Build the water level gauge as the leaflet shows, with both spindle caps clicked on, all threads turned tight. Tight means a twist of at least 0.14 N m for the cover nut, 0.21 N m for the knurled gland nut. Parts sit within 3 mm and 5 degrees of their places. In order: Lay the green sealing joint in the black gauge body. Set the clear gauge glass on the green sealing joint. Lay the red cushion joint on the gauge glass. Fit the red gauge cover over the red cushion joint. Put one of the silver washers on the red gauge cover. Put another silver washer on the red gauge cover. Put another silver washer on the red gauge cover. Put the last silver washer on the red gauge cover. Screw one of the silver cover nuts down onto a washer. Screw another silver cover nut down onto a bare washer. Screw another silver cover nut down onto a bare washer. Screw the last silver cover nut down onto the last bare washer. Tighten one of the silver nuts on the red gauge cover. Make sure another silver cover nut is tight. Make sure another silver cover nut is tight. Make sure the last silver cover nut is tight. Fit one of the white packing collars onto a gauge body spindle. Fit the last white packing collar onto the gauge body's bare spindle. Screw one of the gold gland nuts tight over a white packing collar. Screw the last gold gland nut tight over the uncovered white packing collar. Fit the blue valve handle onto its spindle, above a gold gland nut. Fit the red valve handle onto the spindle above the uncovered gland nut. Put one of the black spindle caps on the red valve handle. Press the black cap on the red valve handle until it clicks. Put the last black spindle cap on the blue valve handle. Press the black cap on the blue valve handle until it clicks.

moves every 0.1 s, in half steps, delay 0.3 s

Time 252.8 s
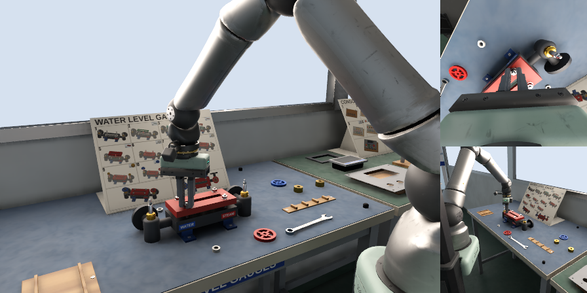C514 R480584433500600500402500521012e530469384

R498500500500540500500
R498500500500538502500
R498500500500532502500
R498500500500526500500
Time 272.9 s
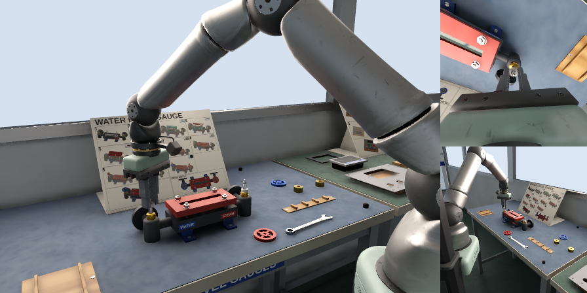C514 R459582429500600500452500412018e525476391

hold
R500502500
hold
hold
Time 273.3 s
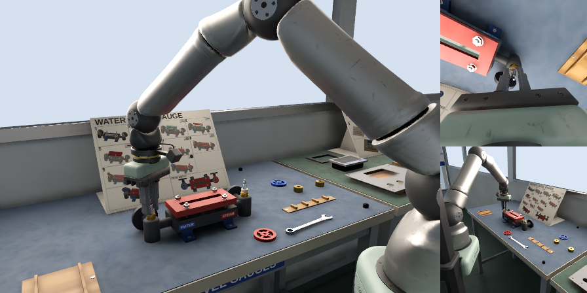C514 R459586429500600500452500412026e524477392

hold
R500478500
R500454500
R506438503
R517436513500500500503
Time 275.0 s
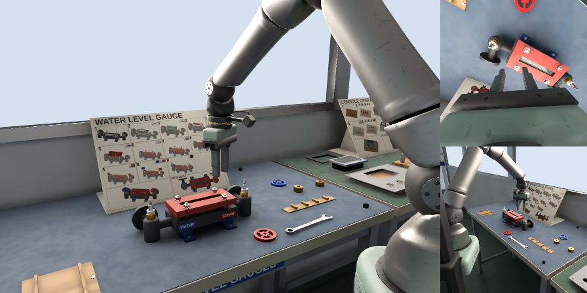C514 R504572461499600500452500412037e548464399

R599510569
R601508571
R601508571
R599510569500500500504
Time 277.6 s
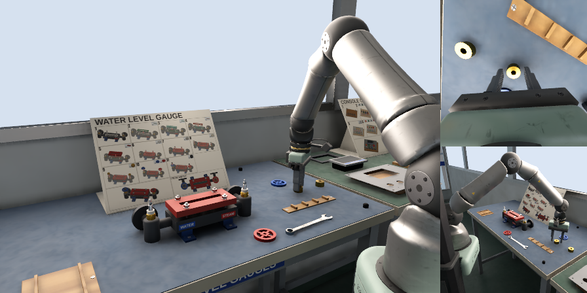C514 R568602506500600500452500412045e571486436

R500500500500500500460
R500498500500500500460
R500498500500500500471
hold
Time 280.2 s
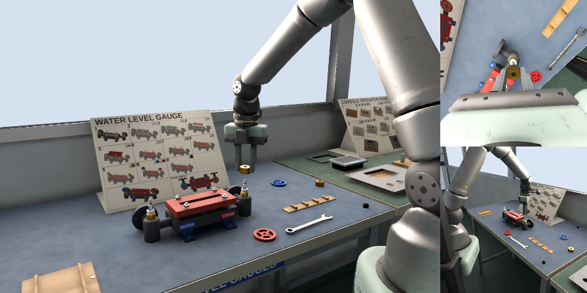C514 R519572464500600500593500464029e567462407

hold
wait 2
R500514500
R500530500
R500542500
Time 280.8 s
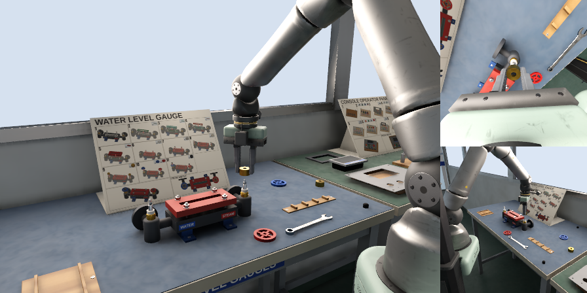C514 R519573464500600500593500464029e567462407

R500544500
R500536500
R500526500
hold
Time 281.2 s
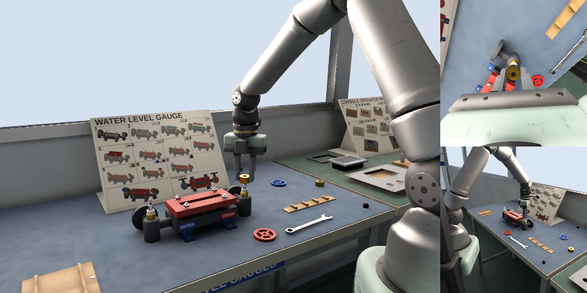C514 R519580464500600500593500464029e565464410

hold
R500500500
hold
hold
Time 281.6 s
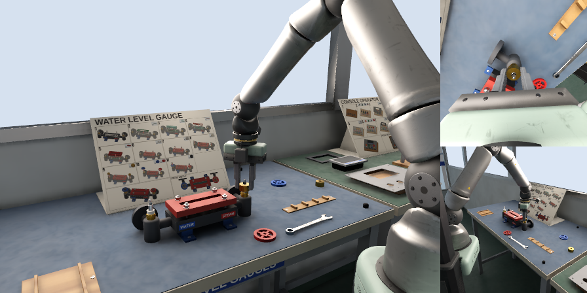C514 R519584464500600500593500464029e564466413

R500506500
R500512500500506500500
R500510500500534500500
R500504500500568500500
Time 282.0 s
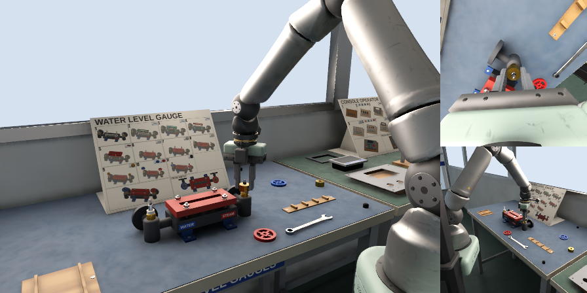C514 R519585464500600500593500464029e564466413

R500502500500594500500
R500502500500608500500
R500502500500614500500
R500502500500616500500
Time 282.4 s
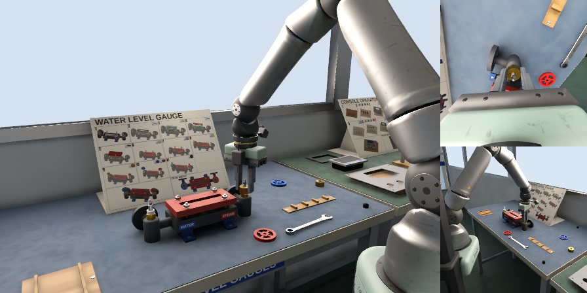C514 R519586464500600500575500433029e561466412

R500502500500616500500
R500502500500616500500
R500502500500616500500
R500502500500616500500
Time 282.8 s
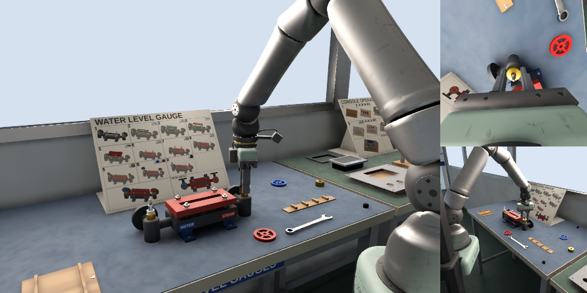C514 R519586464500600500497500400029e555466408

R500502500500616500500
R500502500500614500500
R500502500500616500500
R500502500500616500500
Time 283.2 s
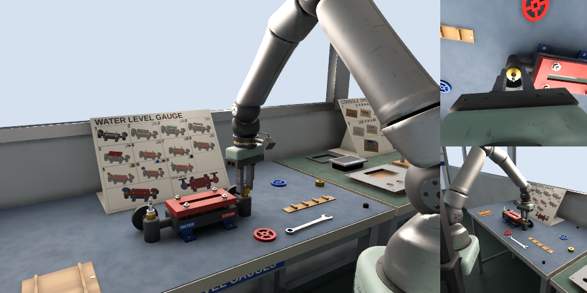C514 R519586464500600500420500440029e548466404

R500502500500616500500
R500502500500616500500
R500502500500616500500
R500502500500616500500
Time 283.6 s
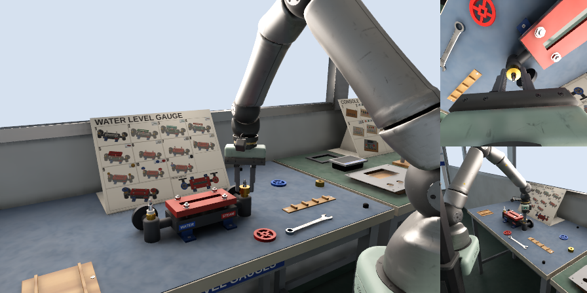C514 R519586464500600500403500523029e541468399

R500502500500614500500
R500502500500612500500
R498502500500604500500
R498502500500590500500
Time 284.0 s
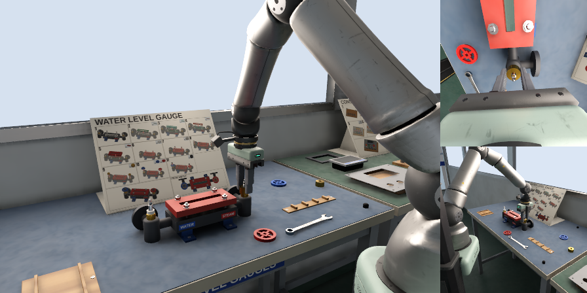C514 R519586464500600500457500590029e534471395

R498502500500570500500
R500502500500550500510
R500502500500528500509
hold
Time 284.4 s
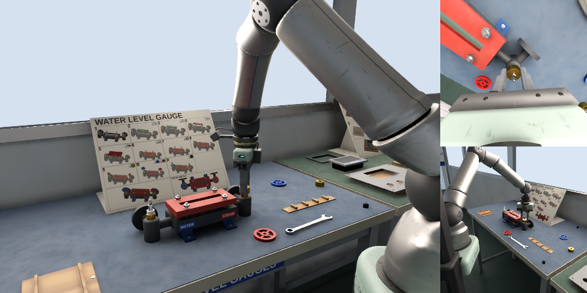C514 R519586464500600500529500596029e527475391

R500500500
R500500500500492500500
R500500500500464500500
R500500500500434500500
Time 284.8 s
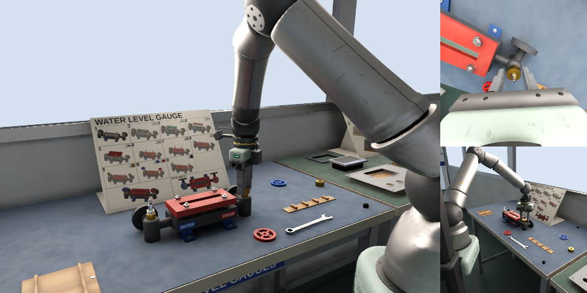C514 R519587464500600500546500589039e524476390

R500500500500408500500
R500500500500392500500
R502498500500386500500
R502500500500384500500
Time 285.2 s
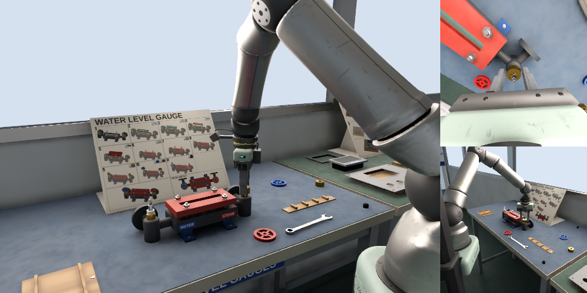C514 R519587464500600500512500599038e527474391

R500500500500384500500
R498500500500386500500
R500500500500386500500
R500500502500386500500
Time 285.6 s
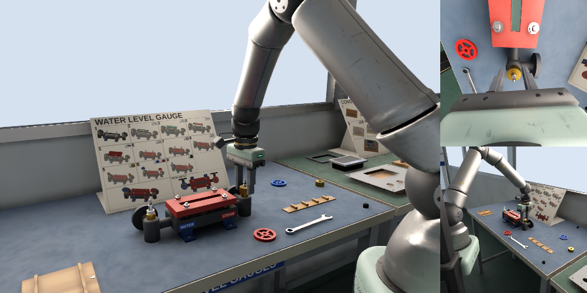C514 R519587464500600500431500572038e535470395

R500500500498386500500
R500500500500386500500
R500498500500384500500
R500498500500384500500
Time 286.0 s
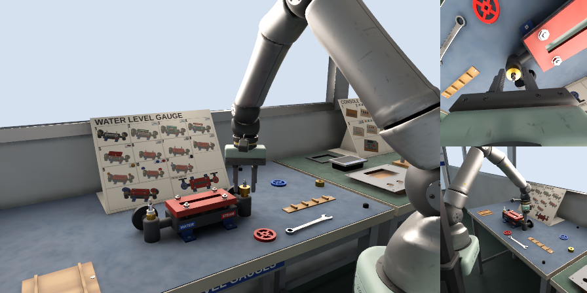C514 R519587464500600500400500493038e542468400

R500500500500386500500
R502502500500386500500
R500500500500386500500
R500500500500386500500
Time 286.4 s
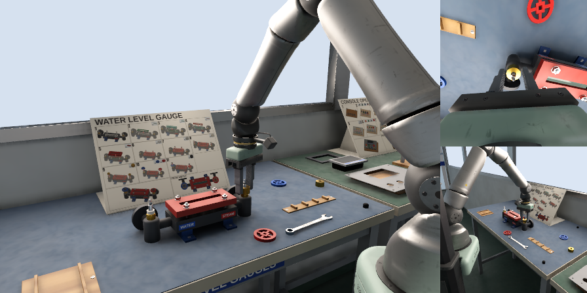C514 R519586464500600500443500418038e549467404

R500500500500386500500
R500500500500386500500
R500500500500386500500
R500500500500388500500
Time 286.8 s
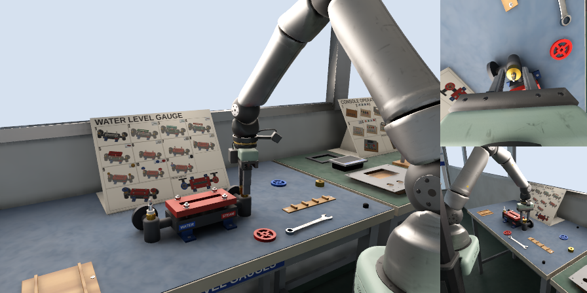C514 R519586464500600500527500404038e556466409

R500500500500396500500
R500500500500410500500
R500500500500432500500
R500500500500450500462
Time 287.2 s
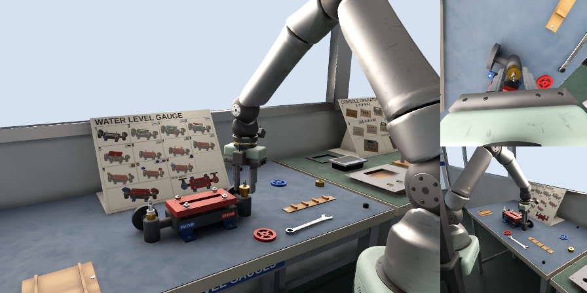C514 R519586464500600500591500458038e562467413

R500500500500474500500
R500500500500492500500
hold
hold
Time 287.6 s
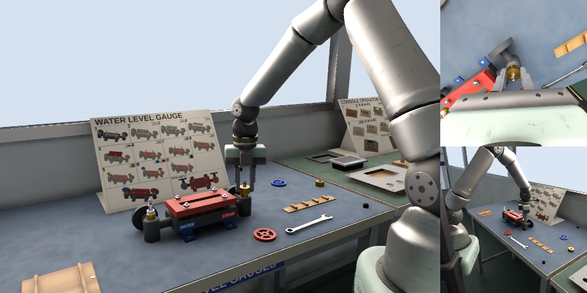C514 R519586464500600500600500504028e566468416

hold
R500500500500536500500
R500500500500572500500
R500500500500594500500
R500500500500608500500
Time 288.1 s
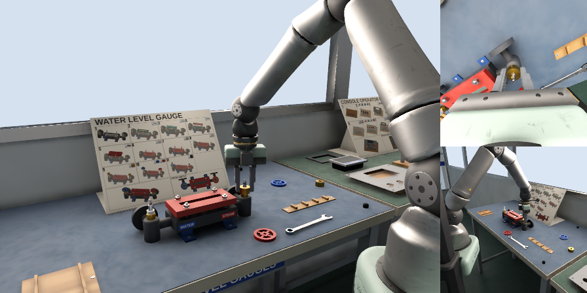C514 R519586464500600500600500502028e566468416

R498500500500614500500
R498500500500616500500
R498500500500614500500
R498500500500614500500
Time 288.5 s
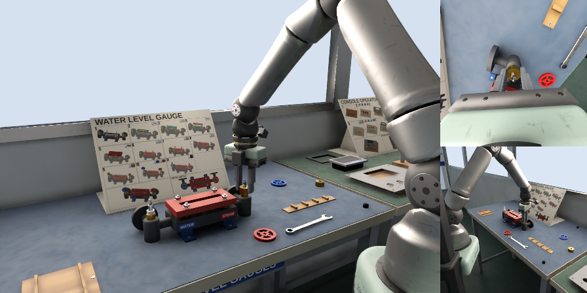C514 R519586464500600500574500433028e561467412

R498500500500616500500
R498500500500616500500
R498500500500614500500
R498500500500614500500
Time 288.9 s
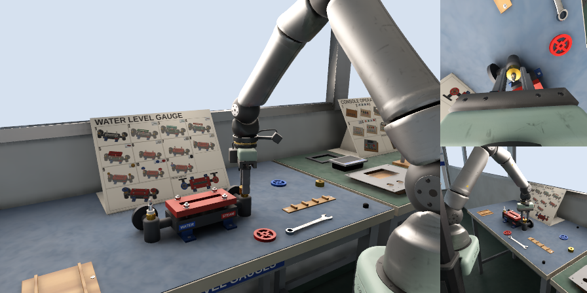C514 R519586464500600500495500400028e555466408

R498500500500614500500
R498500500500616500500
R498500502500616500500
R500500502500614500500
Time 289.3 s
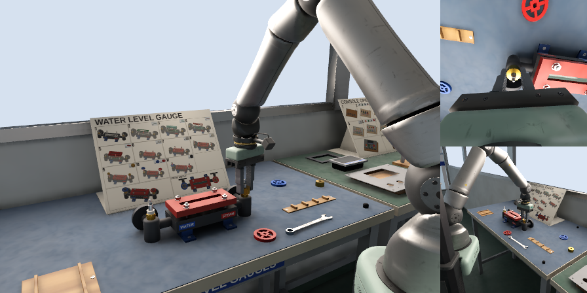C514 R519587464500600500420500440028e548467404

R500500502500614500500
R500500502500614498500
R500500500500616498500
R500498500500616500500
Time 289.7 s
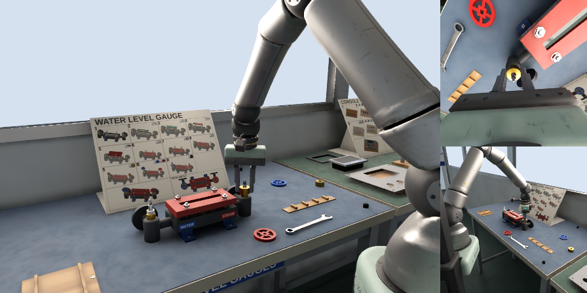C514 R519587463500600500403500524028e542468400

R500498500500616500500
R500498500500612500500
R500498500500602500500
R500498500500590500500
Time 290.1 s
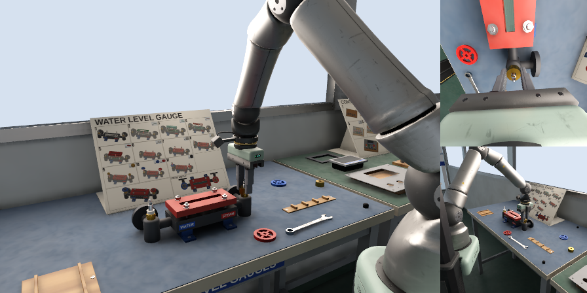C514 R519587464500600500457500590028e534471395

R500498500500570500500
R500498500500550500510
R500498500500528500500
hold
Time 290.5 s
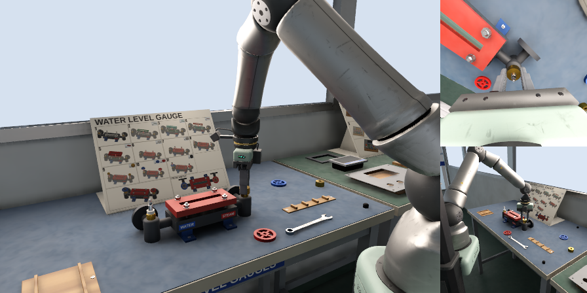C514 R519587464500600500530500596028e527474391

hold
R500502500500492500500
R500500500500464498500
R502500500500434498500
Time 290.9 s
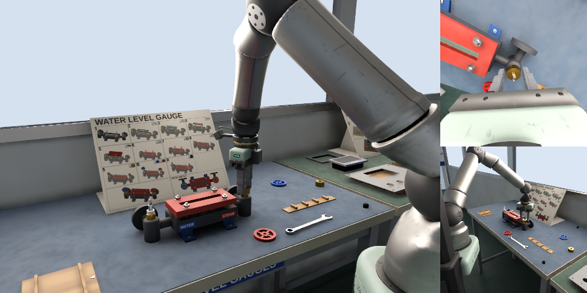C514 R518586464500600500546500589038e525476390

R502500500500408500500
R500500500498392500500
R500500500498386500500
R500500500500386500500
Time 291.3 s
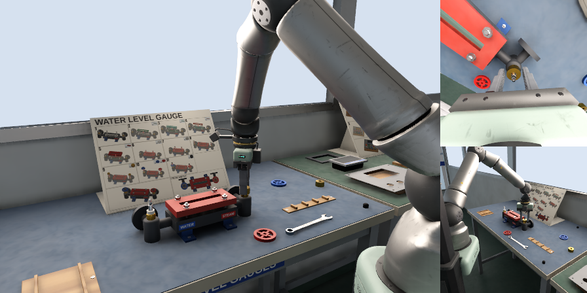C514 R519587464500600500512500599038e527474391

R500500500500386500500
R500498500500384502500
R500500500500386500500
R500500500500386500500
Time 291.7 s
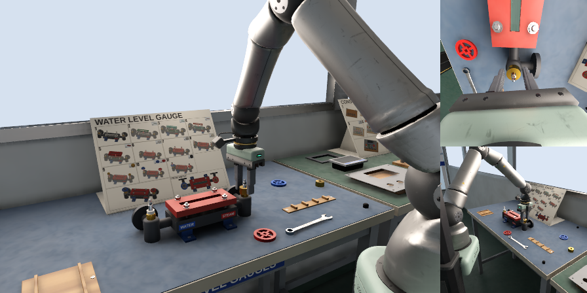C514 R519587464500600500431500573038e535470396

R500500500498384500500
R502500500500386500500
R500500500500386500500
R498500500500386500500
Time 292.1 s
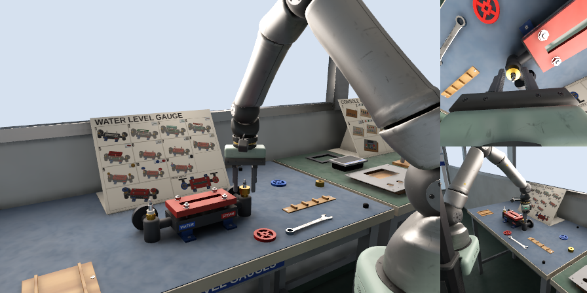C514 R518587464500600500400500493038e542468400

R500500500500386500500
R500500500500384500500
R500500500500384500500
R500500500500386500500
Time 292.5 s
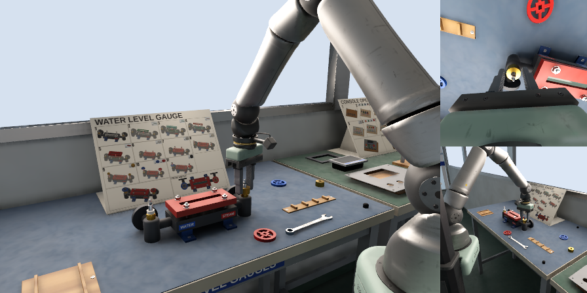C514 R519587464500600500442500419038e549467404

R500500500500386500500
R500500500500386500500
R500500500500386500500
R502500500500388500500
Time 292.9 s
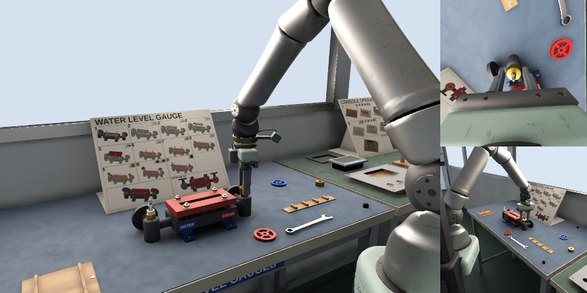C514 R518586464500600500527500404038e556466409

R500500500500398500500
R500500500500412500500
R500500500500430500500
R500500500500450500462
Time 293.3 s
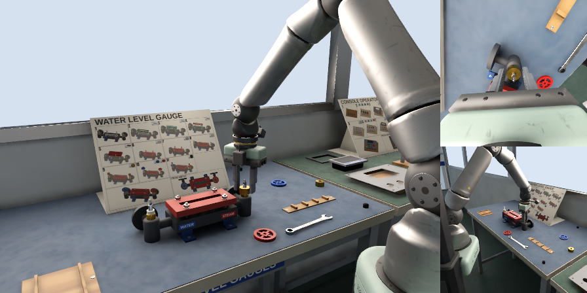C514 R519586464500600500590500457038e562467413

R500500500500474500500
R500500500500492500500
hold
hold
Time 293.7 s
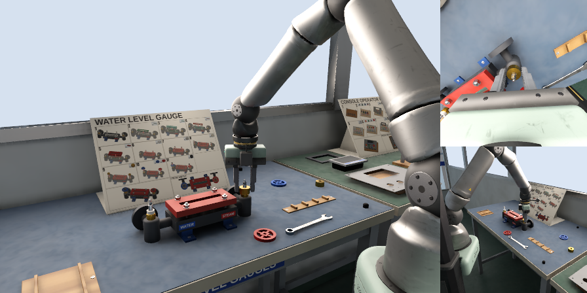C514 R519586464500600500600500504029e566468416

hold
R500500500500534500500
R500500500500572500500
R500500500500596500500
R500500500500608500500
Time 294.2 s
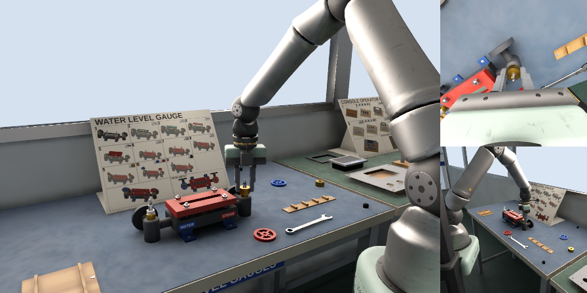C514 R519586464500600500600500502028e567468416

R500500500500614500500
R498500500500614500500
R498500500500614500500
R498500500500614500500
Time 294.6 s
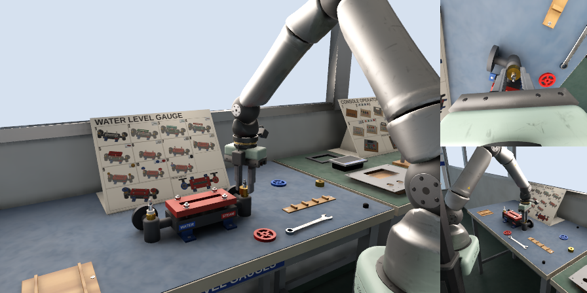C514 R519586464500600500574500433028e561467412

R498500500500614500500
R498500500500616500500
R498500500500616500500
R498500500500616500500
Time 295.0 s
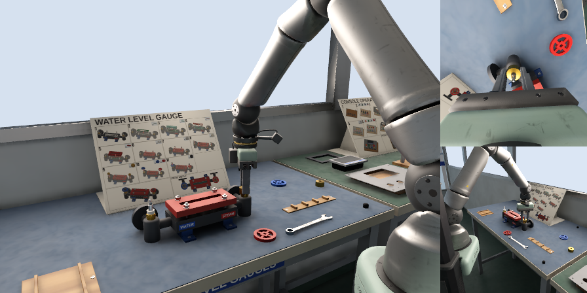C514 R519587464500600500495500400028e555466408

R498500500500614500500
R498500500500614500500
R498500502500614500500
R500500502500614500500
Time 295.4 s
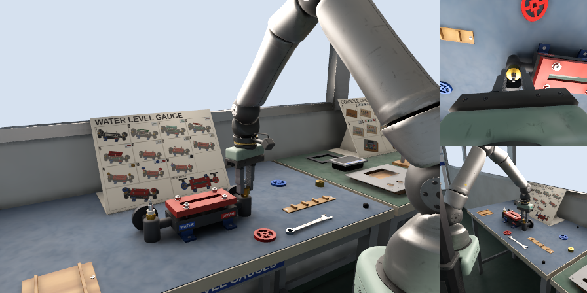C514 R519587464500600500419500441028e548467404

R500500502500616500500
R500498502500616500500
R500498502500614500500
R500498502500614498500
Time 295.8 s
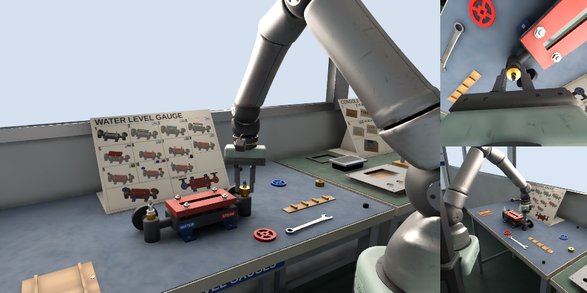C514 R519587463500600500403500524028e542468400

R500498500500616498500
R500498500500614500500
R500498500500602500500
R500498500500588500500
